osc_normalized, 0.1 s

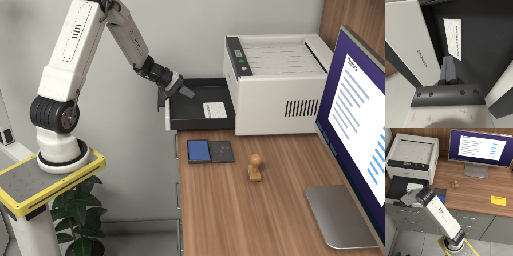R 615 2 104, 55 -59 -59, -42 42 -80, 0. Camera -328 -849 811, 62 55 -55, 66 -75 0

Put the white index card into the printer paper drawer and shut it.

[-0.054, 0.121, 0.022, -0.043, -0.047, 0.007, 0.99]
